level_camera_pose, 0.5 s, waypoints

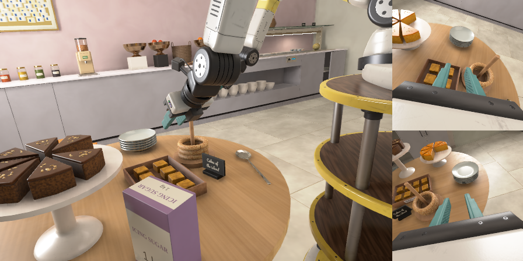R 16 191 997, -77 57 -30, -36 0 93, 36. L -81 192 665, -45 60 66, 82 0 57, 36. Camera 1021, -2 32 95, 100 7 0
R504548499423557470464500593036 L480548416455560566582500557036

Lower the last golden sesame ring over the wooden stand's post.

L479543408455561566582500557036
